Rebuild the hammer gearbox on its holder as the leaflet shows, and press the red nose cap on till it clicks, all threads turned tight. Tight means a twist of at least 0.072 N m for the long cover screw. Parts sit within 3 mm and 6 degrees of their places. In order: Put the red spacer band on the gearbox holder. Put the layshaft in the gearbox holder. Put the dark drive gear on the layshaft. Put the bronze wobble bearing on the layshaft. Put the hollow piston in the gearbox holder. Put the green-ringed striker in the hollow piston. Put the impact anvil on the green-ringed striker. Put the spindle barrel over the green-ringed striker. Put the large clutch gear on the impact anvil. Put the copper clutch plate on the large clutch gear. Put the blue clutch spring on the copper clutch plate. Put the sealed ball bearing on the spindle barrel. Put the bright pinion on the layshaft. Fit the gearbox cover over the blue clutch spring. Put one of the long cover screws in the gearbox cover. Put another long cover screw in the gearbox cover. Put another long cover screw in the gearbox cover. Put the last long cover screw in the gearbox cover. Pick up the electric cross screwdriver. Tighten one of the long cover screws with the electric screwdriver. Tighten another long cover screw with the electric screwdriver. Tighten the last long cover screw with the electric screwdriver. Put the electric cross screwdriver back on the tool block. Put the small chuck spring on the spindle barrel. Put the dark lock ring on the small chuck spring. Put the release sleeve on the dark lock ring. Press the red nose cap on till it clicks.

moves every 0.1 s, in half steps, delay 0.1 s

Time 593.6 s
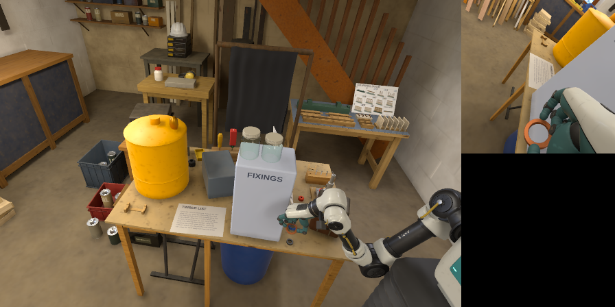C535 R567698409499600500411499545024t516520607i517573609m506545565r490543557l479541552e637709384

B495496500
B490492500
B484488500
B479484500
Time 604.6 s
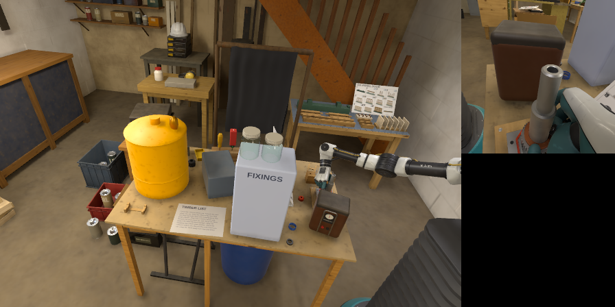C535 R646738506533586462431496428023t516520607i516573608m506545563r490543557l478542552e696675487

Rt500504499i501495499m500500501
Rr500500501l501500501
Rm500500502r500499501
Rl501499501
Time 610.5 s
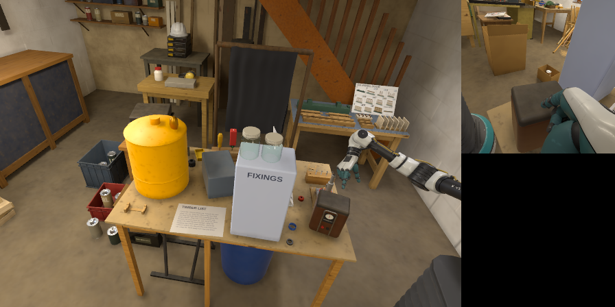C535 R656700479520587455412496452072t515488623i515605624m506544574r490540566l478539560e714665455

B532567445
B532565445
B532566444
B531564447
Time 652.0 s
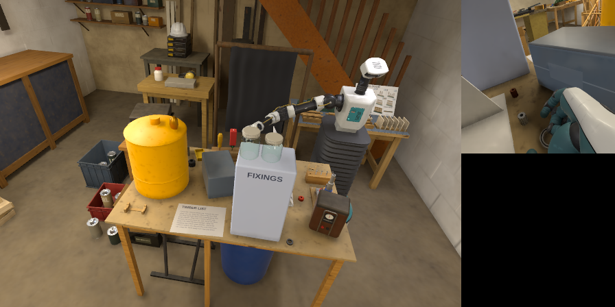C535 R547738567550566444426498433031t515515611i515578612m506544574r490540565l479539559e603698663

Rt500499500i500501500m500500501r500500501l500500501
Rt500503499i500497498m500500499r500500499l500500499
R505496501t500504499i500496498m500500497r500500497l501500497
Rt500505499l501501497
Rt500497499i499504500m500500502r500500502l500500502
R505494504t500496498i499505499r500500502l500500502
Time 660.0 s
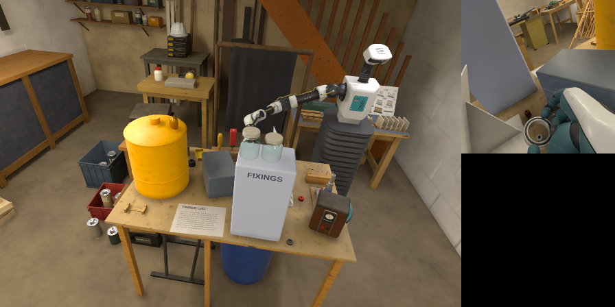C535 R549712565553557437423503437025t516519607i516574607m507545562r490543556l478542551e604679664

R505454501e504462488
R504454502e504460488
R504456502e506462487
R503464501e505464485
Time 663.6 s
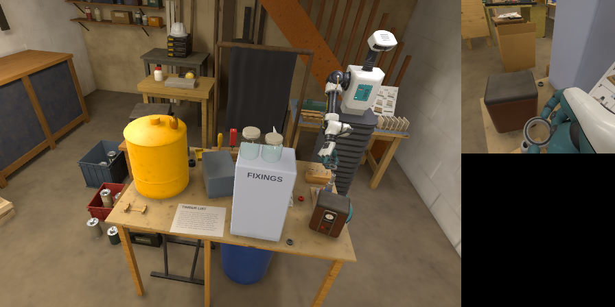C535 R643700508533583455419500441025t516519607i516574607m507545562r490543556l478542551e675695612

R511514496501500502500
R503498501
hold
hold
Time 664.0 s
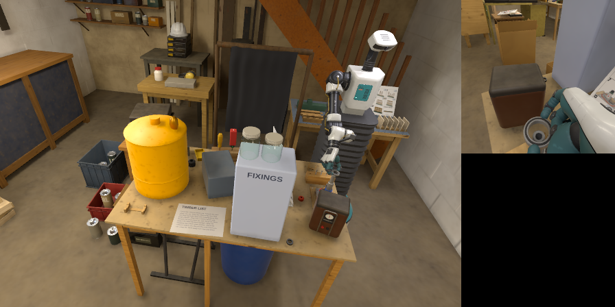C535 R646706506532584456419500441025t516519607i516574607m507545562r490543556l478542551e678695612

R502502503502500499500
R502512503502500496500
R501524502
R501534502
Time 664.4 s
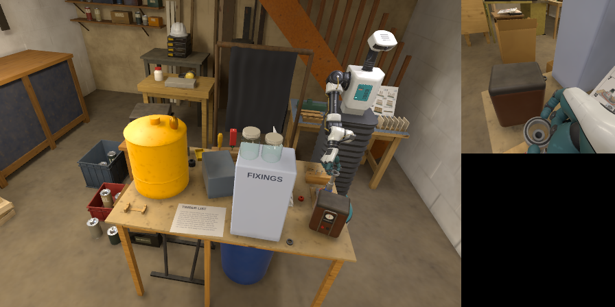C535 R646707506533584457419501441025t516519607i516574607m507545562r490543556l478542551e678696612

R502538503
R502540503
R501534502
R501532502
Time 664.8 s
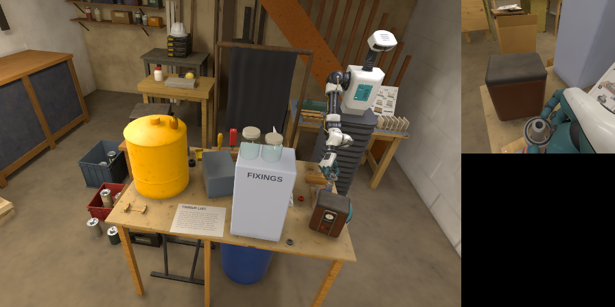C535 R646715506533584457419502441025t516519607i516574607m507545562r490543556l478542551e678697614

R501520502500494500500
R501510502500486500500
R501500502500480500500
R501500502500480500500
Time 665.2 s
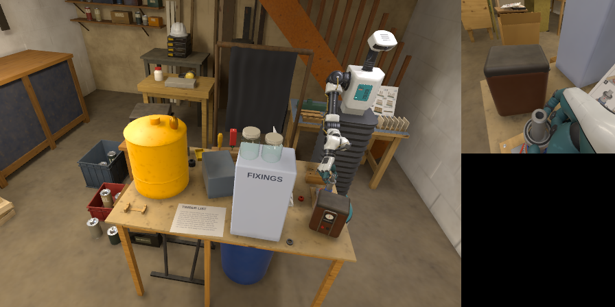C535 R646721506535584458422502437025t516519607i516574607m507545562r490543556l478542551e677698616

R501498502498480501500
R503500501498480501500
R503498501500480500500
R500500500500482500500
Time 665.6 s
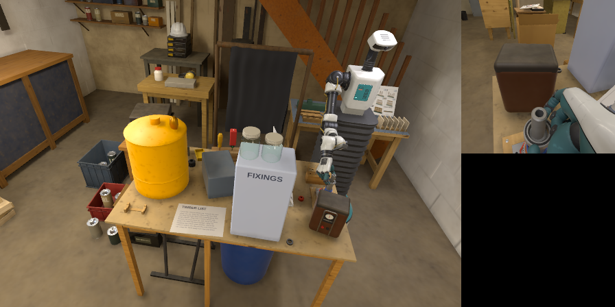C535 R646722506541584464432501427025t516519607i516574607m507545562r490543556l478542551e673698616

R500500500500482500500
R501500502500482500500
R501498502500488500500
hold
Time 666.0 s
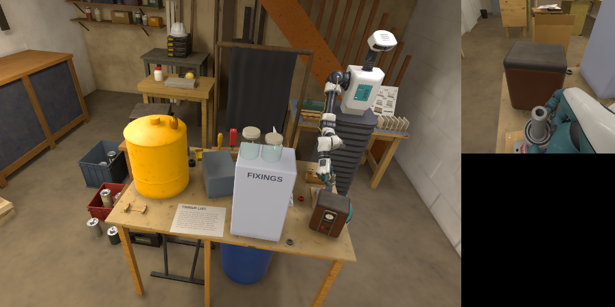C535 R646723506545584470442502418025t516519607i516574607m507545562r490543556l478542551e668696615

hold
hold
R504508502
R504520502
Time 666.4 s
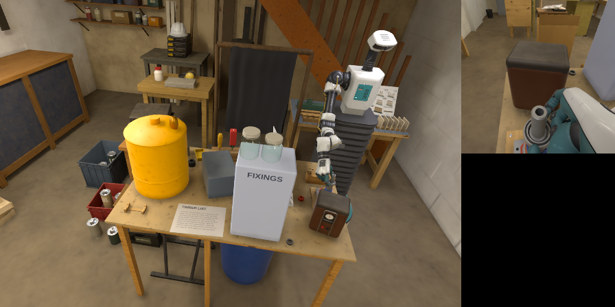C535 R646723506546584471444502417025t516519607i516574607m507545562r490543556l478542551e668696615

R504528502
R501528502
R501526502
R502522503
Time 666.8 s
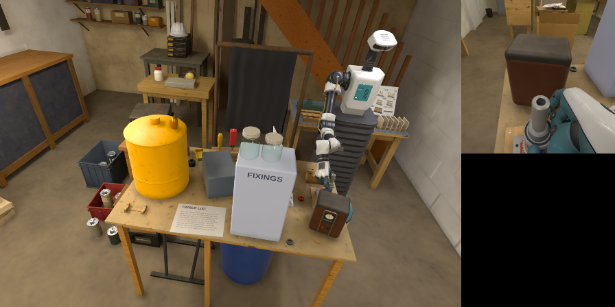C535 R646728506546584471444502417025t516519607i516574607m507545562r490543556l478542551e668697615

R504512502
hold
R501496502
hold
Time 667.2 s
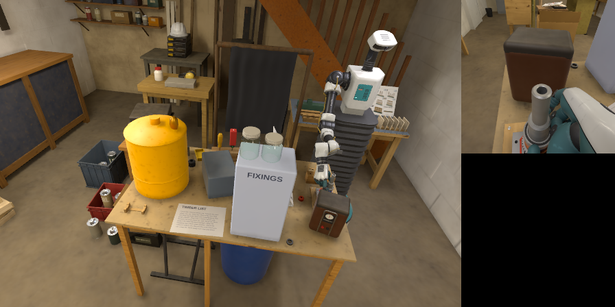C535 R646732506546584471444502417025t516520607i516574607m507545562r490543556l478542551e668697616

hold
hold
hold
R500496500
hold
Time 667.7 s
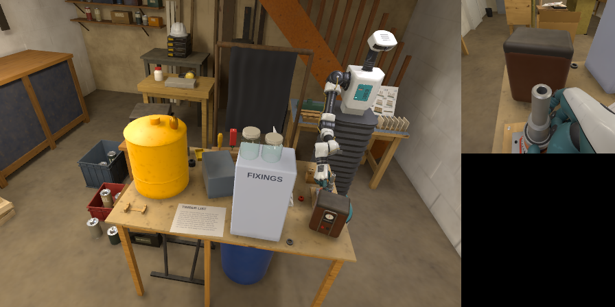C535 R646732506546584471444502417025t516519607i516574607m507545562r490543556l478542551e668697616

hold
hold
R499496503t500504499i500496499
Rt500500499i500499500
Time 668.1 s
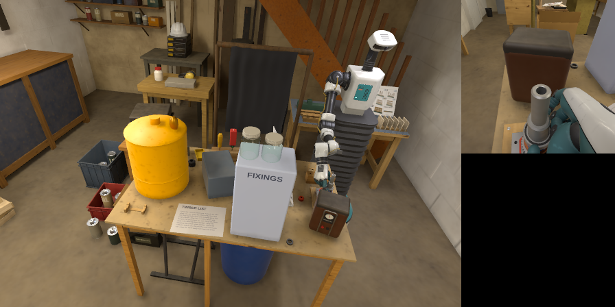C535 R646732506546584471444502417025t516519607i516574607m507545562r490543556l478542551e668697616

R497494507t498498500i500502500
R495490508t499496502i499504500
R495474508t499496503i499504501
R499456505t500497502i499503502m500499504r500498504l501498502
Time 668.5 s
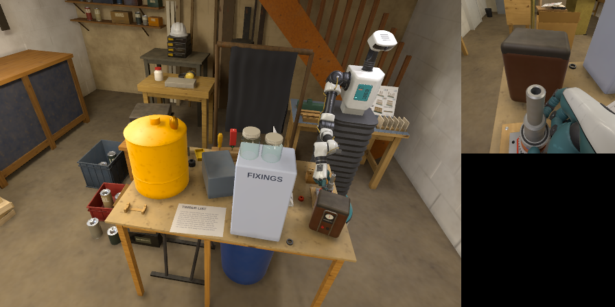C535 R645731507546584471444502417029t515516608i516577608m507545562r490543556l478542551e667697616

R499432503m500499506r500499503l500499503
R501418502i500501501m500500506r500498507l500498506
R503410501m500500506
R503410501m500500506r500500504l500500502
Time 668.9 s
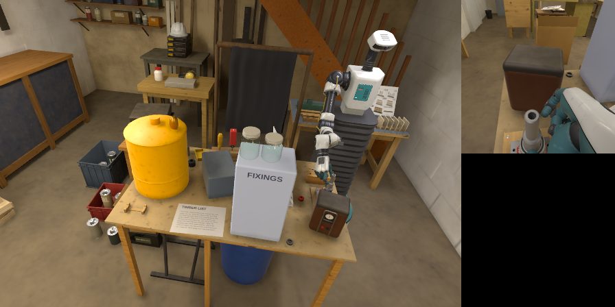C535 R644717508546584470444502417032t515514609i516579610m507544569r490541562l478540556e666696615

R496408500r500500502l501500502
R481410500503498501500r500500502
R448428498507498500500
R414452496511498498500l500500501
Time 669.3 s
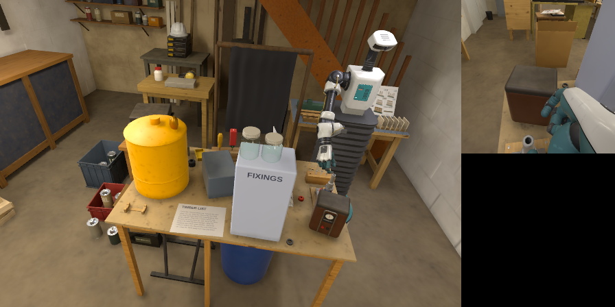C535 R641699507546584472444502417032t515514609i516579610m507544574r490541565l479539558e664691611

R393476496512498497500
R390494496512498500500r500499501
R407520497512498500500
R429540498510498501500
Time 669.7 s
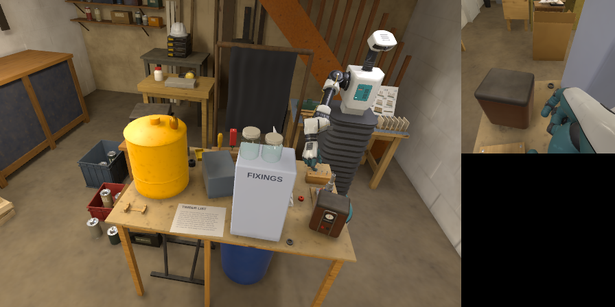C535 R619697506547586480446510417032t515514609i516579610m507544574r490540566l478539559e650677605

R450548497509498499500
R465544500505498501500
R477540500505500501500
R489526502
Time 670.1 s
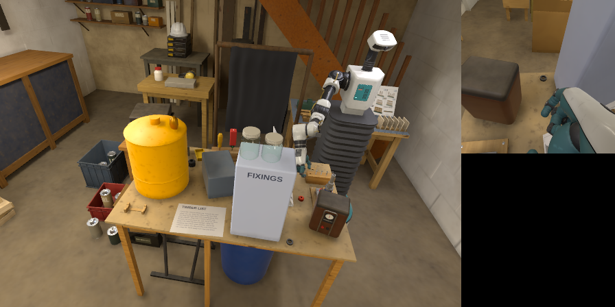C535 R609707506548586486448516416032t515514609i516579610m507544574r490540566l478539559e644664600

R499506503501500502500
hold
R505496504
hold
hold
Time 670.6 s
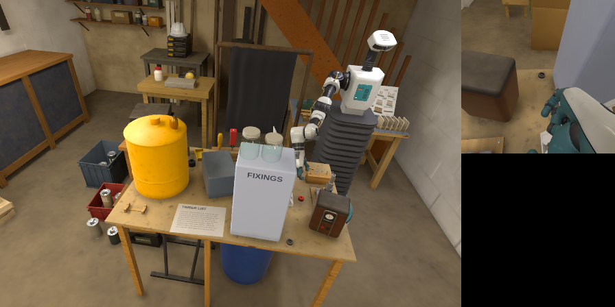C535 R607709505548587487447517417032t515514609i516579610m507544574r490540566l478539559e644658598

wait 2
Rt501499502i500502503
Rt502493509i499509511
Rt501484514i499519514
Rt499478511i500520510
Rt501482505i501515503
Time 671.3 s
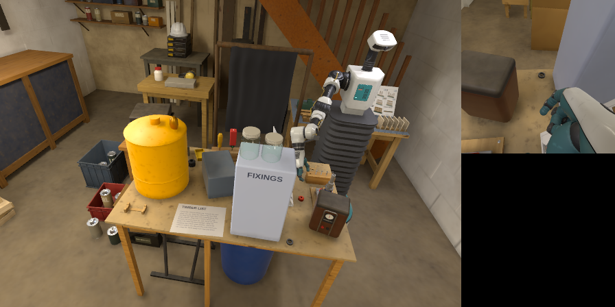C535 R607709505548587487447517417046t517506619i514591621m507544574r490540566l478539559e644658598

Rt500490500
Rt499496499
hold
hold
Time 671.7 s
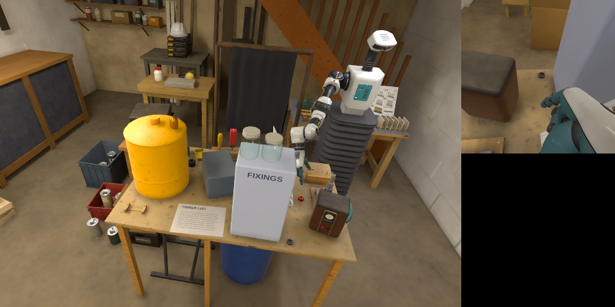C535 R607709505548587487447517417071t516489623i515605624m507544574r490540566l478539559e644658598

hold
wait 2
Re498506501
Re497516502
R505496504e497520502
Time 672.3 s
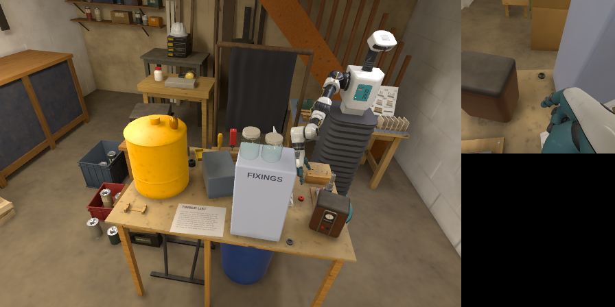C535 R608709505548587487447517417072t515488623i515606623m507544574r490540566l478539559e644658598

Re497520502
Re497522502
R502494503e496526500
Re496528500
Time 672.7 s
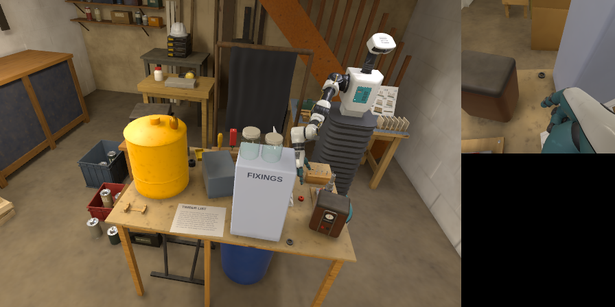C535 R608709505548587487447517417072t515488623i515606623m507544574r490540566l478539559e644664598

Re496530500
Re495530499
Re495530499
R504492502e493532497
